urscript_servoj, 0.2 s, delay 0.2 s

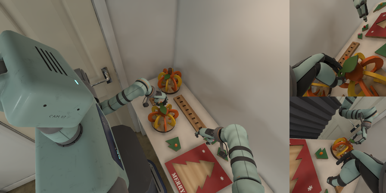R joints 66 33 -81 69 137 -69 -63, 446 -52 152, 0 0 -100, -42 91 0, 27, tips 13 12 104, 13 67 105, 6 37 62. L joints -5 13 -7 129 44 -102 36, 358 220 171, 0 -1 -100, -99 17 0, 18, tips 13 -22 104, 20 -53 105, 6 -52 105. Torso joints 416. Base. Camera 132 -233 936, 17 57 -80, 91 -41 -10
servoj([1.1528, 0.5737, -1.4114, 1.2057, 2.3832, -1.2059, -1.1014]) # right
rq_move(169) # right
set_thumb([0.013, 0.012, 0.104]) # right
set_index([0.013, 0.067, 0.105]) # right
set_middle([0.006, 0.037, 0.062]) # right
servoj([-0.0877, 0.2320, -0.1168, 2.2537, 0.7666, -1.7773, 0.6225]) # left
rq_move(198) # left
set_thumb([0.013, -0.022, 0.104]) # left
set_index([0.020, -0.053, 0.105]) # left
set_middle([0.006, -0.052, 0.105]) # left
set_torso([0.416])
set_base([0.000, 0.000, 0.0000])

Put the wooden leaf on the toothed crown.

servoj([1.1537, 0.5759, -1.4113, 1.2096, 2.3829, -1.2051, -1.0998]) # right
rq_move(170) # right
set_middle([0.006, 0.037, 0.061]) # right
servoj([-0.0780, 0.2196, -0.2091, 2.2463, 0.6875, -1.7631, 0.6675]) # left
rq_move(245) # left
set_thumb([0.014, -0.033, 0.102]) # left
set_index([0.019, -0.046, 0.103]) # left
set_middle([0.005, -0.047, 0.103]) # left
set_torso([0.415])
set_base([0.000, 0.000, -0.0001])
